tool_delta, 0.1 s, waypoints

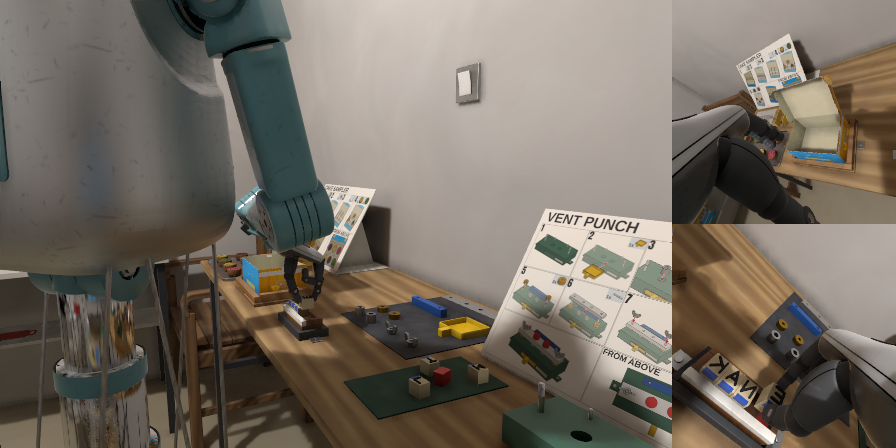R -71 292 987, 0 100 0, 92 0 40, 10, tips 15 29 124, 15 64 125, 7 44 63. L -276 29 1082, 0 100 0, -36 0 -93, 96, tips 15 12 123, 21 -106 124, 4 -106 125. Base. Camera 370, 0 14 99, 100 2 0

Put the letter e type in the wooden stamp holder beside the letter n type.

R499500503500500499490t502516495i503485495m500500500 L500500500 B500500500
